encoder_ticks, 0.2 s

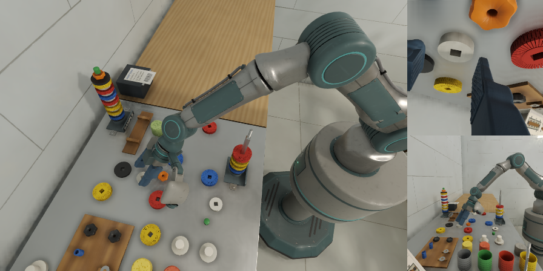R joints -29 46 88 49 21 -61, 650 422 36, 31 49 -82, -75 65 10, 56. Torso joints 89. Camera 384 591 714, 21 -51 -83, -90 -44 4
1718,2568,3047,2606,2292,1359,56,89

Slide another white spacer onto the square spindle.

1719,2591,3029,2624,2287,1340,56,89
